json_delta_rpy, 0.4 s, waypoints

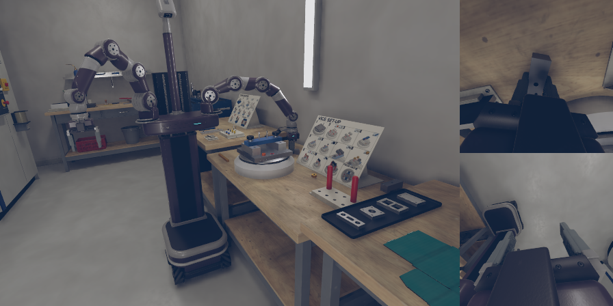R 269 -478 255, 0 0 -100, 0 -100 0, 94. L 216 658 28, 0 -1 -100, 91 -41 0, 32. Base. Camera 1553 -272 537, -89 34 -30, 37 93 -6

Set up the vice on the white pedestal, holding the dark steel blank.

{"right": {"position": {"x": 0.2, "y": -0.2, "z": -0.1}, "rotation": {"roll": 0.1, "pitch": 0.0, "yaw": 0.0}}, "left": {"position": {"x": 11.9, "y": -22.5, "z": 65.8}, "rotation": {"roll": 0.3, "pitch": -0.2, "yaw": -6.3}, "grip": 0.01}, "base": {"forward": -0.2, "left": 0.0, "turn_left": 0.0}}
